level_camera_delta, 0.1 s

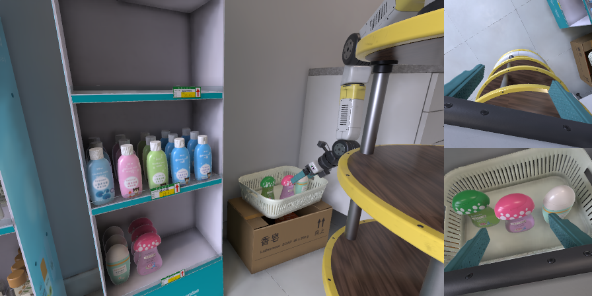R 378 421 964, -35 71 61, 86 -1 51, 101. L 117 -235 268, 0 100 0, 24 0 97, 110. Camera 824, 0 28 96, 100 -1 0

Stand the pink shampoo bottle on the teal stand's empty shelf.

R501505501501501501500 L500500500500500500500
